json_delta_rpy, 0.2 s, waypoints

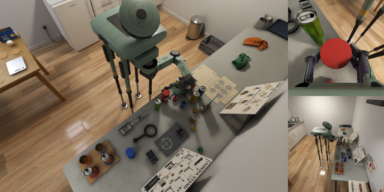R 412 29 88, -35 -61 -71, -87 50 0, 76. Base. Camera 792 -505 1167, -39 31 -87, 64 77 -1

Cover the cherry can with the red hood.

{"arm": {"position": {"x": 0.0, "y": 0.1, "z": 0.2}, "rotation": {"roll": 0.1, "pitch": 0.0, "yaw": 0.1}, "grip": 0.47}, "base": {"forward": -0.2, "left": -0.2, "turn_left": 0.0}}
